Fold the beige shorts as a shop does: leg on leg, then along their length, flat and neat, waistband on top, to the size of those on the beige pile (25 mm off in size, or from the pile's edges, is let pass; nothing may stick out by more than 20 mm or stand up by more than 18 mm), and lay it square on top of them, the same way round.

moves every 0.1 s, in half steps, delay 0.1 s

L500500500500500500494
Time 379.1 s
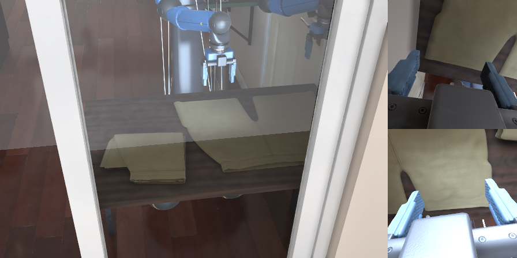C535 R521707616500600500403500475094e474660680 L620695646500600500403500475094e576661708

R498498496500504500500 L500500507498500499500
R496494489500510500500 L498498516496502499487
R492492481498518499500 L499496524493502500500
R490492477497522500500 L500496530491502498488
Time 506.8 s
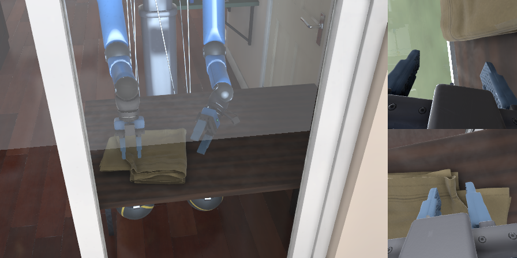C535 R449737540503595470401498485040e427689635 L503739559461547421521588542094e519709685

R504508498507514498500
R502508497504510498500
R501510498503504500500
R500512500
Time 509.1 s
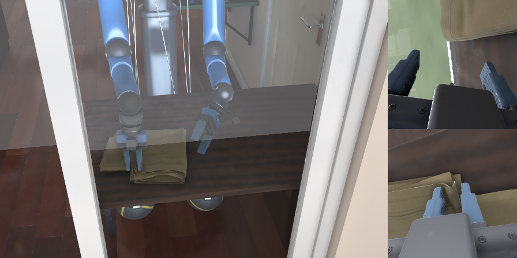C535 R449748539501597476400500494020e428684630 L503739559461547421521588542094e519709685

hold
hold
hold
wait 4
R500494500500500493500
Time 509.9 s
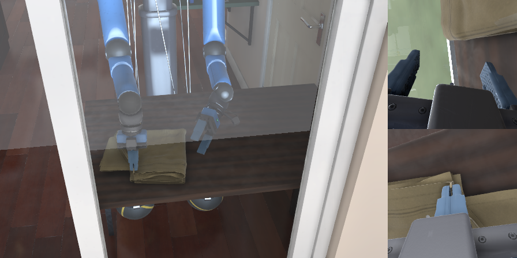C535 R449748539502597476400500494003e428684630 L503739559461547421521588542094e519709685

R502488501500500487500
R503486502499500484500
R506486502500500483500
R504484501500500480500
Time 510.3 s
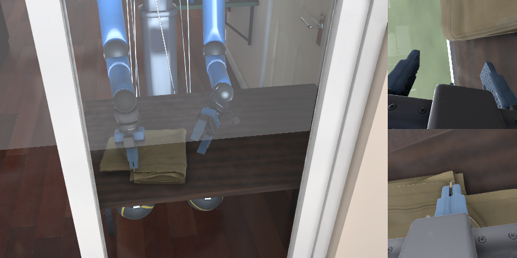C535 R450746539511596475401509494003e426686631 L503739559461547421521588542094e519709685

R504482501500500480500
R507484500501500478500
R507484500500502477500
R506484502499502474500
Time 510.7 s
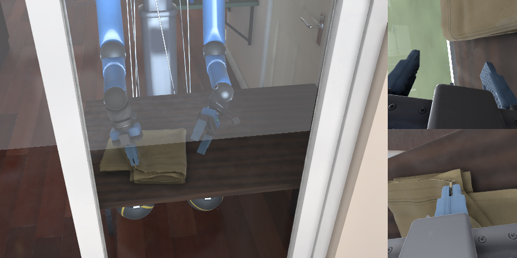C535 R451742539526594475403525494003e423687632 L503739559461547421521588542094e519709685

R506482502499500474500
R507482500500500473500
R510482503499500472500
R513482502498502469500
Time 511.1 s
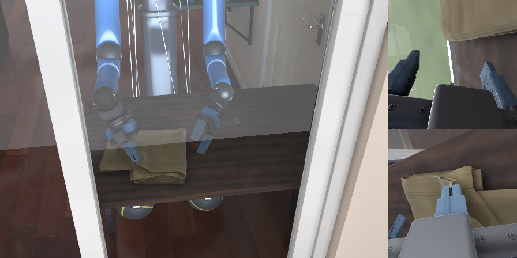C535 R453739539543586475410544495003e419689633 L503739559461547421521588542094e519709685

R516482502500502467500
R518482503500502467500
R521482506500502467500
R521482506500502467500
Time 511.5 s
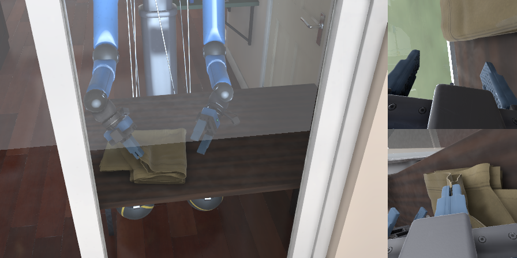C535 R457735540563573473423564496003e415691635 L503739559461547421521588542094e519709685

R519484504500502467500
R520486503500502470500
R520486503500502473500
R519490504501502476500
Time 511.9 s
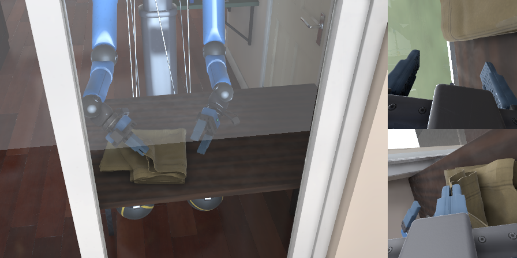C535 R461731541577557472440580497003e413693637 L503739559461547421521588542094e519709685

R519492504500502477500
R519492504500502477500
R519492504501502478500
R519492504500500480500
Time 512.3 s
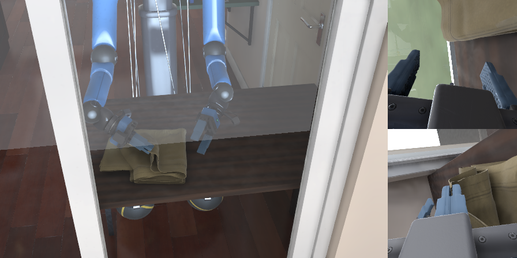C535 R465730541586543471455589497003e413693638 L503739559461547421521588542094e519709685

R520492503500500483500
R519494502499502484500
R518494503501502486500
R516496505501502488500
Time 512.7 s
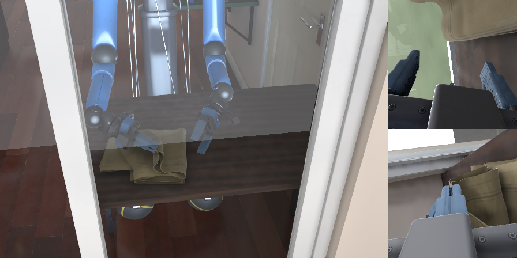C535 R470728542590531470467594498003e413693638 L503739559461547421521588542094e519709685

R515496504500502490500
R510498503500500493500
hold
hold
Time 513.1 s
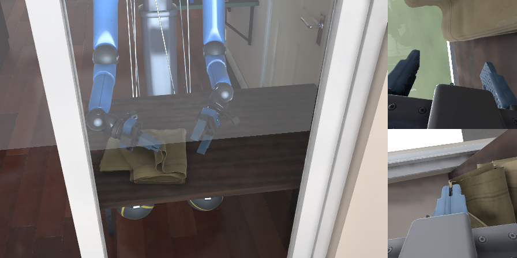C535 R472728542592526470472596498003e414694638 L503739559461547421521588542094e519709685

hold
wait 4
R494500501
R488502499500500503500
R486502499499500504500
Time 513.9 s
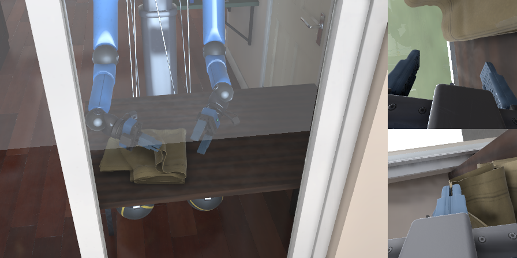C535 R472728542592526470472596498003e414693638 L503739559461547421521588542094e519709685

R484502498498500506500
R482506497500500507500
R480508497500500507500
R478508496500500507500
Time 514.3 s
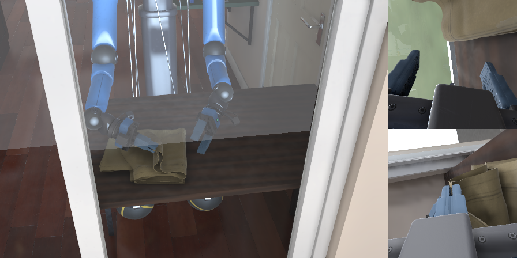C535 R468729542590530470468595498003e413693638 L503739559461547421521588542094e519709685

R478510496500500507500
R480510497500500507500
R478512499500500510500
R478512496498502509500
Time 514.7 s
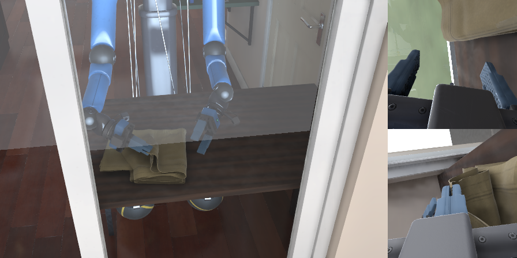C535 R464731541589535470462593498003e411693637 L503739559461547421521588542094e519709685

R478514496498502509500
R480520497498502509500
R480522497498502509500
R481522496500502507500
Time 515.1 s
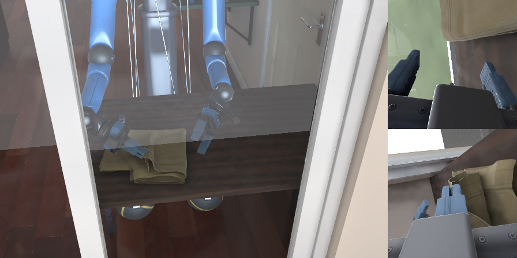C535 R459735540586541468456590497003e410693637 L503739559461547421521588542094e519709685

R481522496498502506500
R482520497497502508500
R485518496498502509500
R487516498500502507500
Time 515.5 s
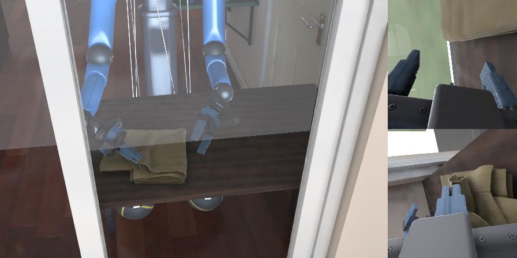C535 R454740540583545466451587497003e409692637 L503739559461547421521588542094e519709685

R488516499498502506500
R490514500498502506500
R491512498499502504500
R491510498499500504500
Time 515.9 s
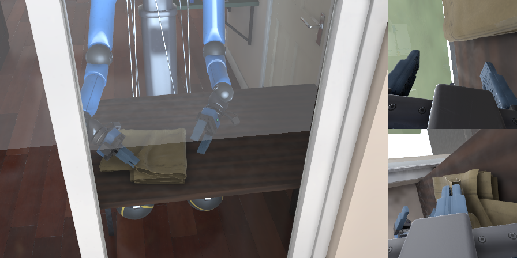C535 R452743539580548465447585497003e408692637 L503739559461547421521588542094e519709685

R493510500499500504500
R494508501499502504500
R494508501499502504500
R496506499499500504500
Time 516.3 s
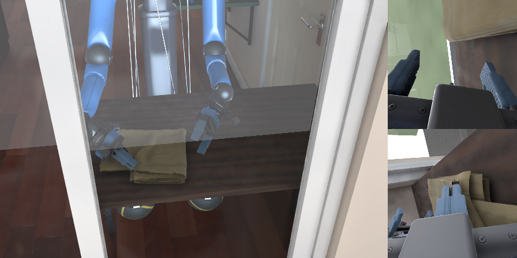C535 R450746539578551464445583497003e408692637 L503739559461547421521588542094e519709685

R497504500
hold
hold
hold
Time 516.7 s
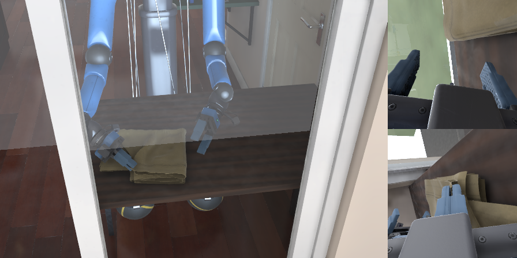C535 R450747539577552464443582496003e408692637 L503739559461547421521588542094e519709685

R500500500500500500510
R500500500500500500506
hold
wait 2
R500498500502500501507
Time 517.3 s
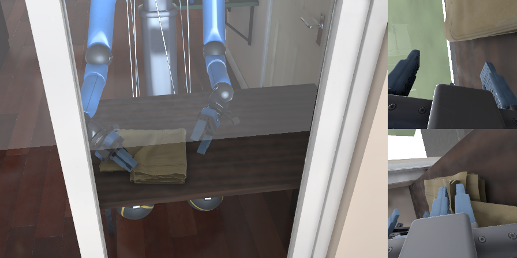C535 R450747539577552464443582496008e408692636 L503739559461547421521588542094e519709685

hold
hold
hold
hold
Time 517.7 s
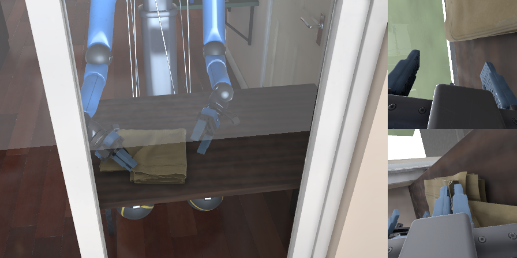C535 R450747539577553464443582497013e408692636 L503739559461547421521588542094e519709685

R500500500498500499507
hold
hold
hold
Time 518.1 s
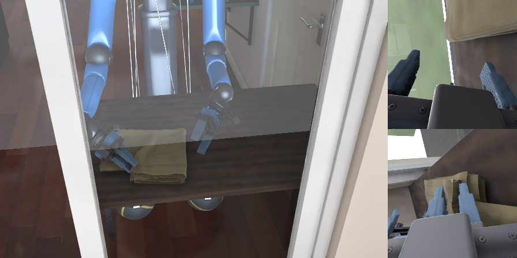C535 R450747539577552464443582497022e408692636 L503739559461547421521588542094e519709685

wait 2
R496498502
R489496504500500500503
R484494505
R481492506500500500504
R475490506
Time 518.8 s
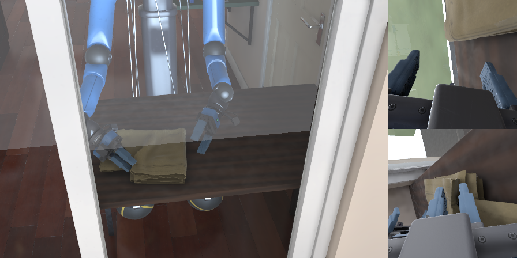C535 R448746539577552464443582496022e407693637 L503739559461547421521588542094e519709685

R471488508500500500505
R467486507
R464484508
R462482507
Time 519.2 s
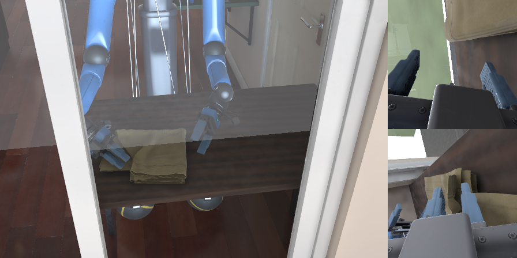C535 R441744541577552464443582497027e405695640 L503739559461547421521588542094e519709685

R462484507500500500503
R467486507
R474488505
R485492504
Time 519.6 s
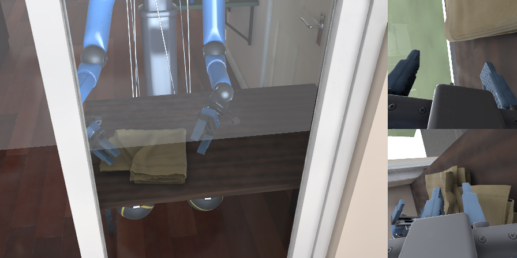C535 R433740543577552463443582497030e401696642 L503739559461547421521588542094e519709685

hold
hold
hold
R503498510500500500496
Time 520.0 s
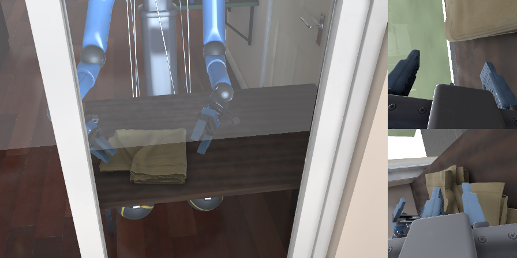C535 R431739543577552464443582497030e401696642 L503739559461547421521588542094e519709685

R504498521500500500491
R504500531
R505498536500500500487
R506498542
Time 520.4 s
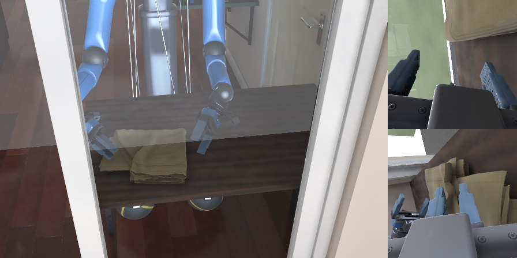C535 R432739548577552464443582497017e401699646 L503739559461547421521588542094e519709685

R506498545500500500496
R506498545
R506498542500500500496
R504498541
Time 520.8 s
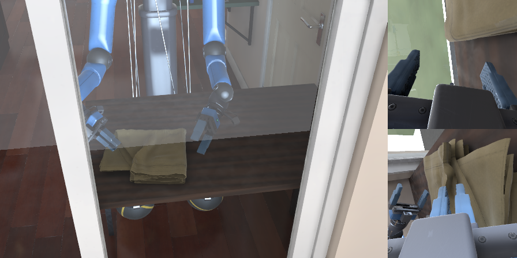C535 R433739558577552463443582497008e403705657 L503739559461547421521588542094e519709685

R505498539
R506500532
R505500524
R502500514
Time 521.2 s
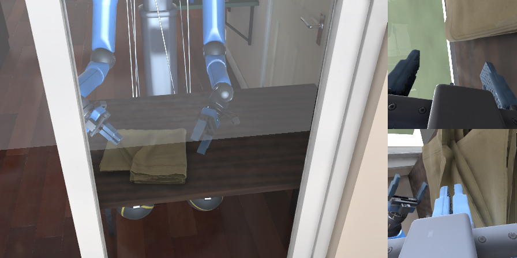C535 R434739565577553463442582497008e405709665 L503739559461547421521588542094e519709685

R501500506500498500503
R500498500500498500503
R500498497500500500503
R500500500500500500503
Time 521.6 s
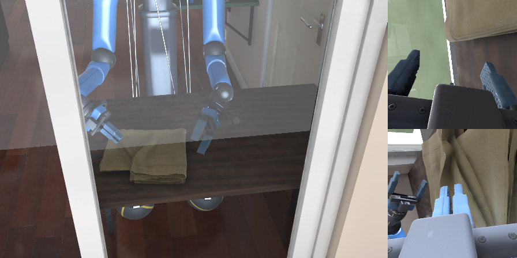C535 R435739566577553464443582496011e405709666 L503739559461547421521588542094e519709685

R500500500500500500496
hold
hold
hold
R506502499506500502495
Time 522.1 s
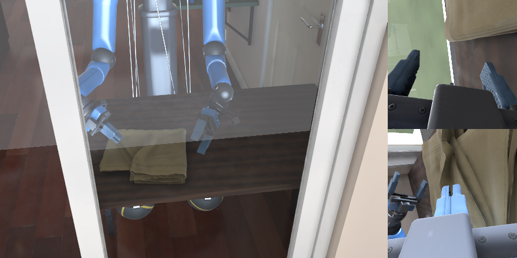C535 R435739566577553464443582496004e405709666 L503739559461547421521588542094e519709685

R511504496514500505500
R515506494517500508500
R516508492518498509500
R519508492520498510500
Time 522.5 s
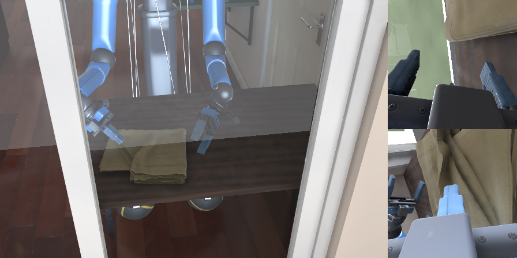C535 R437740565575559470439579505000e405708663 L503739559461547421521588542094e519709685

R519510492520500510500
R520510493518500509500
R519510494515500506500
R518512496509500504500
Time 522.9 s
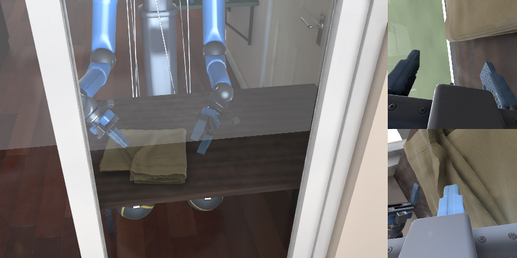C535 R442742563571568479434574515000e407705656 L503739559461547421521588542094e519709685

R516512495503500502500
R516512495502498501500
R516514495
R514514495
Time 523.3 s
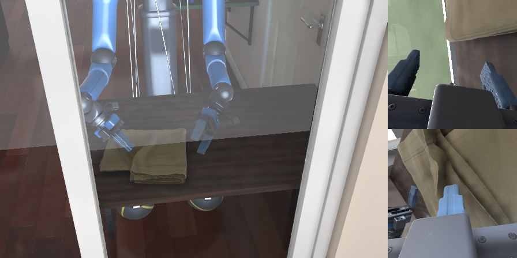C535 R445745562570570482433572517000e408703653 L503739559461547421521588542094e519709685

R511514498
R510514500
R508514499
R506512499
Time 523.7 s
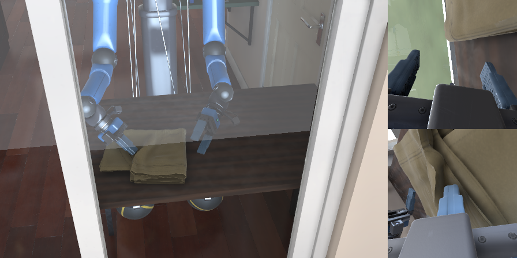C535 R448749562570570482433572517000e409703652 L503739559461547421521588542094e519709685

R504508501
hold
R502502501
hold
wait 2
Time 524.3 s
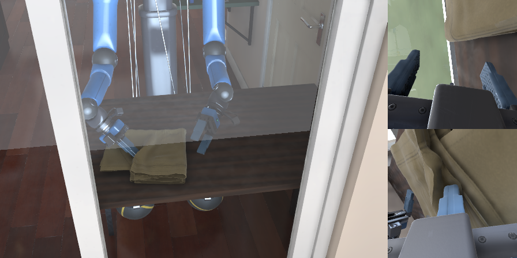C535 R449750561570570482433572517000e410703652 L503739559461547421521588542094e519709685

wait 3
R500502500
hold
R498502499
R497502500
R497502500
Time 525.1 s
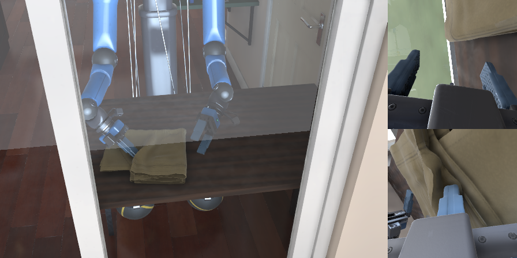C535 R448751561570569482433572517000e410703652 L503739559461547421521588542094e519709685

R497502500
R496502499
R493502500
R490502500
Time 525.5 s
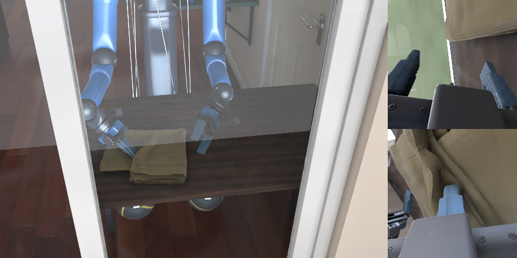C535 R448751561570569482433572517000e409703652 L503739559461547421521588542094e519709685

R488502499
R487500498
R484500498
R484500498
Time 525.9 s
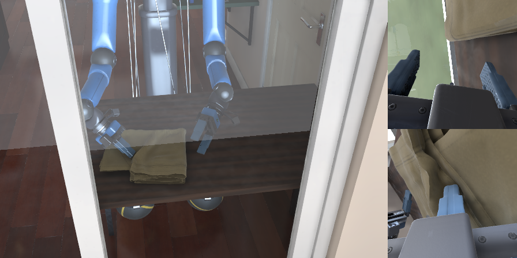C535 R445751561570569482433572517000e409703651 L503739559461547421521588542094e519709685

R485500496
R490500497
R494500498
hold
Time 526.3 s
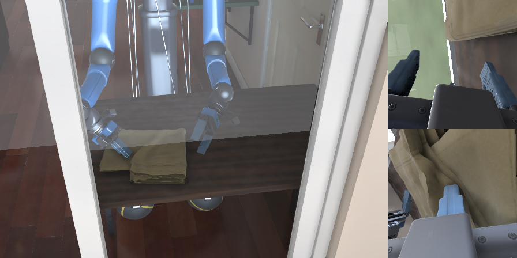C535 R442751561570569482433572517000e407702651 L503739559461547421521588542094e519709685

hold
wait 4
R501494498
R501488496
R501484496
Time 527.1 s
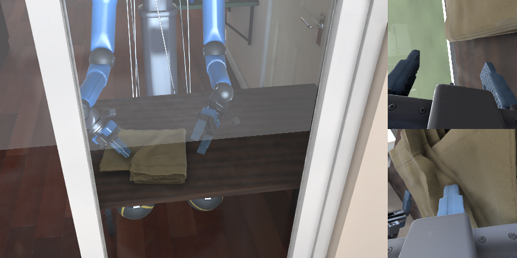C535 R442750560570569482433572517000e407702650 L503739559461547421521588542094e519709685

R504482495
R506486492
R510492490
R516498492
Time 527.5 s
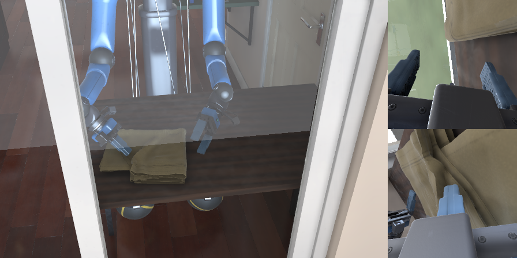C535 R443747559570570482433572517000e408701649 L503739559461547421521588542094e519709685

R520502493
R519502494
R516504495
R512512497
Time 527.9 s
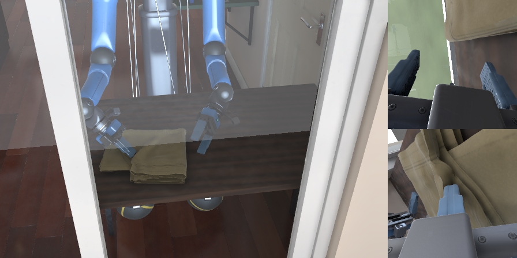C535 R447748557570570482433572517000e409700647 L503739559461547421521588542094e519709685

R508516499
R504518501
R503516500
hold
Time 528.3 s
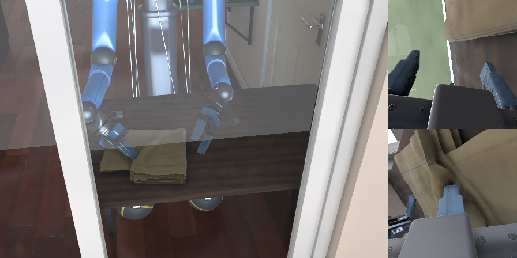C535 R449751557570569482433572517000e410700647 L503739559461547421521588542094e519709685

R502504501
hold
hold
R497502500
R496502499
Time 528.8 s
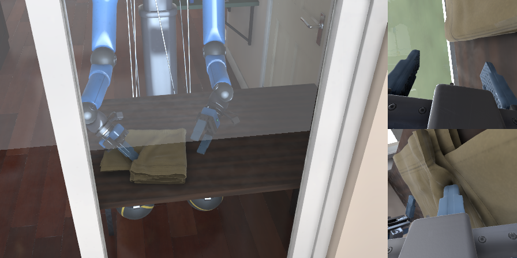C535 R449751557570569482433572517000e410700646 L503739559461547421521588542094e519709685

R496502499
R493502500
R491502498
R490502497
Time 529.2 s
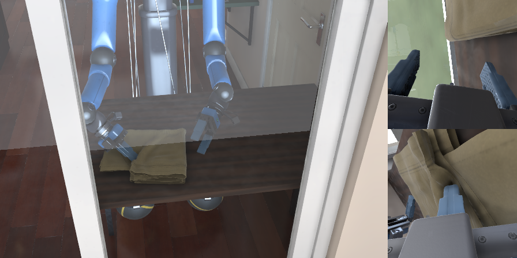C535 R448751556570569482433572517000e409700646 L503739559461547421521588542094e519709685

R490502497
R490502497
R490502497
R491502498
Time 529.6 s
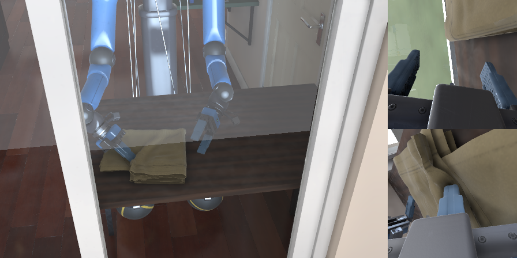C535 R446751556570569482433572517000e409699645 L503739559461547421521588542094e519709685

R491502498
R493502500
hold
R496502499
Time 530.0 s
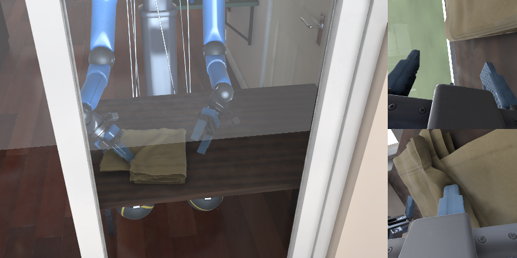C535 R445752556570569482433572517000e408699645 L503739559461547421521588542094e519709685

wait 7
R497500500
R497498500
R497496500
R497494500
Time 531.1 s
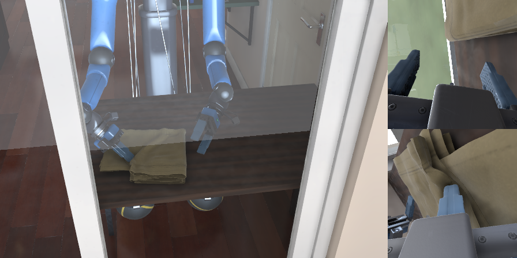C535 R445751556570569482433572517000e408699645 L503739559461547421521588542094e519709685

R497490500
R497488500500500500510
R497486500
R497484500500500500528
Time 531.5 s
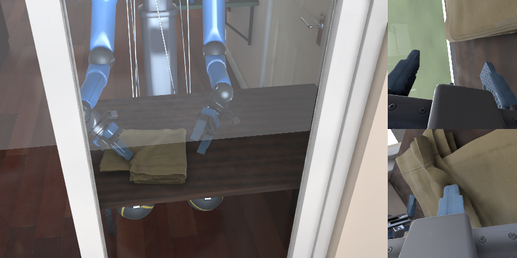C535 R444749556570569482433572517000e408699646 L503739559461547421521588542094e519709685

R496482502
R495480504500500497531
R492478507499496494500
R487476510499492492524
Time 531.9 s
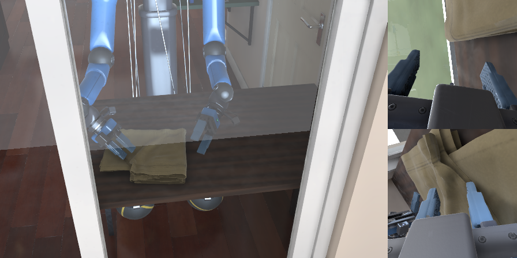C535 R443745556571568482434573517047e408700646 L503739559461547421521588542094e519709685

R483474512498488486500
R482474514498486483524
R481474516496488485500
R481476516498488486514
